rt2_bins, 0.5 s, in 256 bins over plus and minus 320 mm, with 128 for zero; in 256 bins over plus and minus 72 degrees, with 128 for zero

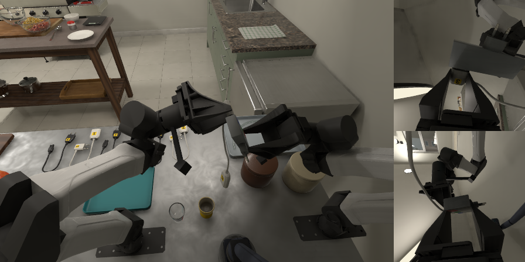R 188 -22 287, -19 92 33, -96 -11 -25, 44. L 199 22 367, 4 -93 37, 27 -35 -90, 34. Camera -93 99 640, 67 -3 -74, -7 -100 -3

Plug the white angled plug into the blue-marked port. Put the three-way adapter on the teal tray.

0 129 128 128 128 129 127 141 128 128 128 128 129 127 172
